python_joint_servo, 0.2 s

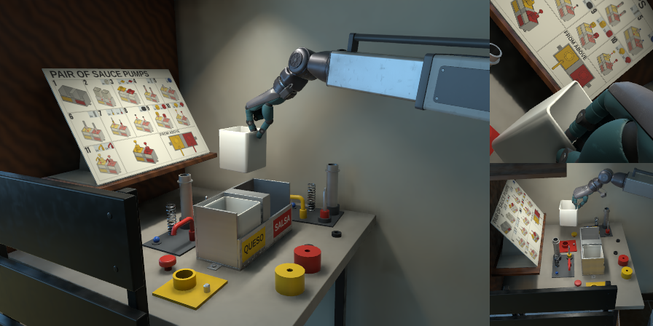R joints 29 98 197 15 -52 -35, 778 -351 240, 16 -19 -97, 99 -2 17, 0, tips 16 44 121, 23 57 122, 6 53 123, -8 28 65, -17 31 57. Torso joints 705. Base. Camera 385 603 388, 40 -89 -22, -91 -41 -3
arm.servo_j([0.506, 1.709, 0.197, 0.258, -0.914, -0.604])
arm.gripper.move(0.000)
arm.move_thumb(0.016, 0.044, 0.121)
arm.move_index(0.023, 0.057, 0.122)
arm.move_middle(0.006, 0.053, 0.123)
arm.move_ring(-0.008, 0.028, 0.065)
arm.move_little(-0.017, 0.031, 0.057)
torso.move(0.705)
base.move(0.000, 0.000, 0.000)

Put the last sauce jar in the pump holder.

arm.servo_j([0.474, 1.730, 0.145, 0.224, -0.929, -0.546])
arm.move_thumb(0.025, 0.091, 0.081)
arm.move_index(0.019, 0.033, 0.110)
arm.move_middle(0.003, 0.023, 0.101)
arm.move_ring(-0.008, 0.029, 0.062)
arm.move_little(-0.016, 0.030, 0.058)
